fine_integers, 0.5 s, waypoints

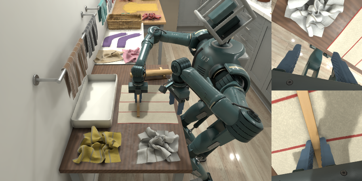R 458 13 13, 0 0 -100, -100 0 0, 15. L 291 286 202, 0 0 -100, 34 -94 0, 63. Base. Camera 457 972 819, 1 -80 -61, -100 0 -2
45850,1299,1333,-22150,22212,-6,1496,29082,28616,20196,-30899,-5409,4,6271,0,0,0

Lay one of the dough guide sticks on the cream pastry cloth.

45828,1767,1240,-22157,22207,0,2664,29090,28627,20192,-30900,-5408,5,6271,-16,-22,0
